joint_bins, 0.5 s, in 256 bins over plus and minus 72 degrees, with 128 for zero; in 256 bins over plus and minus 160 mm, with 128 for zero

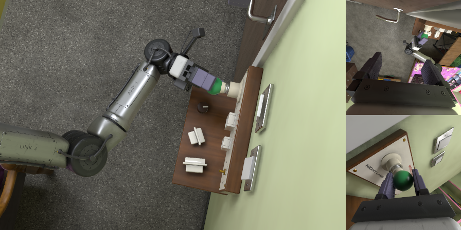R joints 47 1 -81 72 -64 -95 21, 598 22 202, 86 -35 37, -43 -11 90, 42. L joints 121 24 -106 67 117 -98 42, 607 165 511, 0 0 -100, 0 -100 0, 94. Torso joints 390. Camera 570 -274 1393, -4 17 -99, 98 21 -1

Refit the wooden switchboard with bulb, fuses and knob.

117 117 159 137 146 126 180 106 128 128 128 128 128 128 128 255 128
